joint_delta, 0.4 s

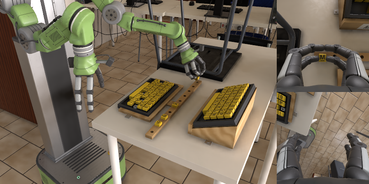R joints 1 0 28 91 108 163 162, 479 -196 210, 1 2 -100, 57 -82 -1, 126, tips 18 -74 147, 18 74 147, -18 74 147, -18 -74 147. L joints 30 -8 33 56 31 -57 77, 552 407 55, 57 9 -82, 15 -99 0, 0, tips 18 9 127, 18 -4 126, -18 -17 131, -18 16 131. Torso joints 806. Base. Camera 1092 -634 653, -58 63 -51, 75 66 -4

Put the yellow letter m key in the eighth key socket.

L390353573614421480658500t500500500i500500500m500511494r500489494 B500500500
